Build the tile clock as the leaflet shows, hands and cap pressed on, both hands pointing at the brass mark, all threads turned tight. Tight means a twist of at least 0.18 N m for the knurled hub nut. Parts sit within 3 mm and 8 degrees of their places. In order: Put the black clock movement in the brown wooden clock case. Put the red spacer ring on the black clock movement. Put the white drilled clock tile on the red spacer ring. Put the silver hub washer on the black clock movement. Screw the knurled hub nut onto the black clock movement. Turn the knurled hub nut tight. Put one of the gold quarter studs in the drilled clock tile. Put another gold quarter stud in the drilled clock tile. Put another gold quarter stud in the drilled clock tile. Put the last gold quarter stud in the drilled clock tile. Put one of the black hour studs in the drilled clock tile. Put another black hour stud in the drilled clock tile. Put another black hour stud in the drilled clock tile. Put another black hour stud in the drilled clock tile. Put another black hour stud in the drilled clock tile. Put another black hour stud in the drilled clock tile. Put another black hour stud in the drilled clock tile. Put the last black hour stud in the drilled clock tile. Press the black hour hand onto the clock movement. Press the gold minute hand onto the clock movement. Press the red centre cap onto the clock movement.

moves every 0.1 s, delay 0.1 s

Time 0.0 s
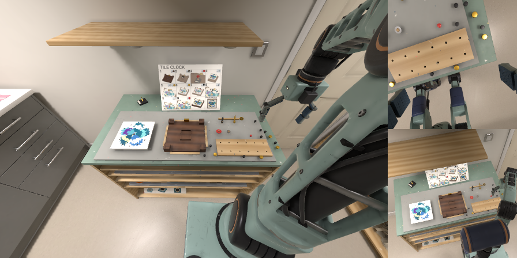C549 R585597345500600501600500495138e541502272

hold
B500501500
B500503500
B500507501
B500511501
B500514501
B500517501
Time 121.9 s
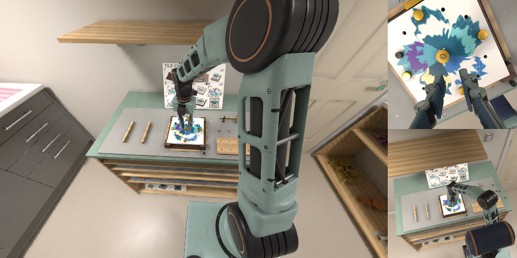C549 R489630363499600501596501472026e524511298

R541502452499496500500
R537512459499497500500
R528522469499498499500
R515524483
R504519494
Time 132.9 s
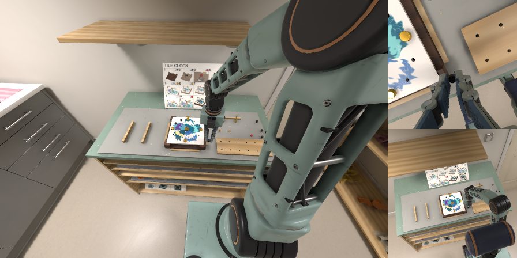C549 R513634351501600499598499479011e533506288

R437501520
R438500520e480515528
R441500519e479517526
R448502517501500500500e478517522
R463504512
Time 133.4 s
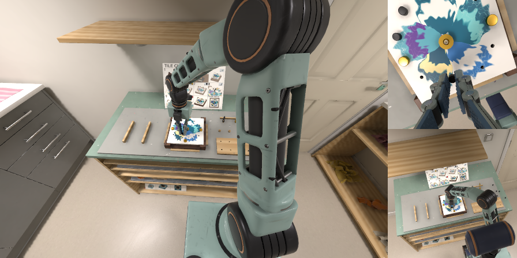C549 R479634361500600499598499479011e521514303

R479505507
R492503503
hold
R500500500
hold
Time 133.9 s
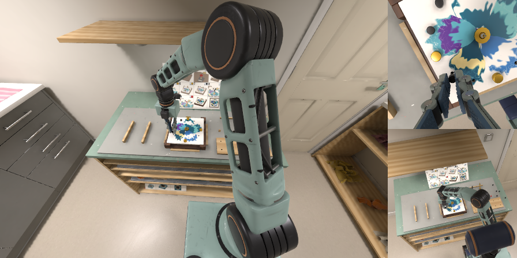C549 R468635365500600500598499479011e515519308

hold
R501502500
R501505500
R501507500
R500507500
R500508500
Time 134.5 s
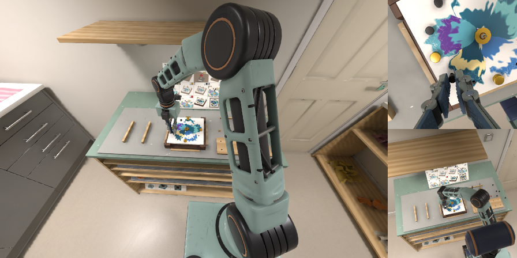C549 R468637365500600500598500479011e515519309

R499508500
R500506500
hold
hold
hold
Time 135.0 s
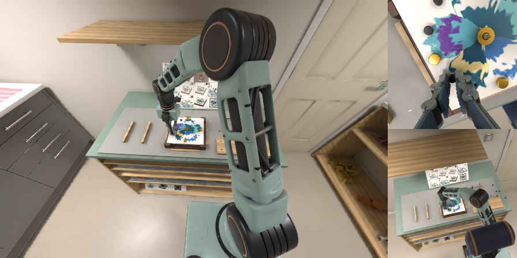C549 R468640365500600500598500479011e515520310

hold
hold
hold
hold
R500501500500500500513
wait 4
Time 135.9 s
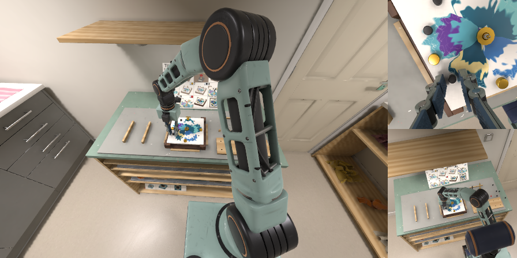C549 R468641365500600500598500479024e515520310

hold
R503492500
R509486500
R527487499
R545492500
R558496501
